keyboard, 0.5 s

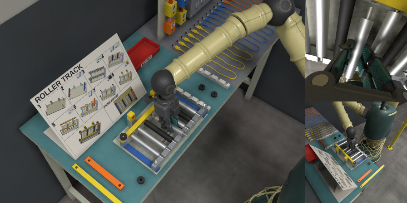R 65 1087 661, 12 99 -10, 63 0 78, 22. Base. Camera 1151, 0 82 58, 100 0 0

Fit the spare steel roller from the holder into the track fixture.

> a4 f1 w4 e1 j1 x10
